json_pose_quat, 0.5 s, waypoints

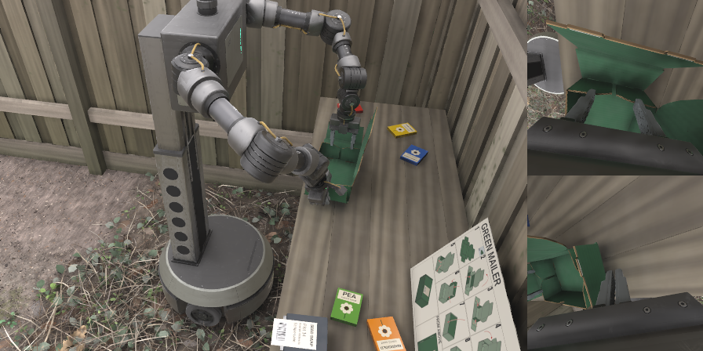R 493 -229 892, 25 39 -89, -10 -90 -42, 4. L 524 115 884, 1 0 -100, 99 -11 1, 68. Base. Camera 504 -1369 1948, -15 75 -65, 98 20 1
{"right": {"position": [0.493, -0.229, 0.892], "rotation": [0.208, -0.969, 0.075, -0.113], "gripper": 0.004}, "left": {"position": [0.524, 0.115, 0.884], "rotation": [0.003, 0.745, 0.667, 0.002], "gripper": 0.068}, "base": [0.000, 0.000, 0.000]}

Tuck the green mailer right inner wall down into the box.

{"right": {"position": [0.499, -0.180, 0.880], "rotation": [0.276, -0.951, 0.081, -0.115], "gripper": 0.015}, "left": {"position": [0.522, 0.117, 0.874], "rotation": [0.000, 0.745, 0.667, 0.001], "gripper": 0.069}}
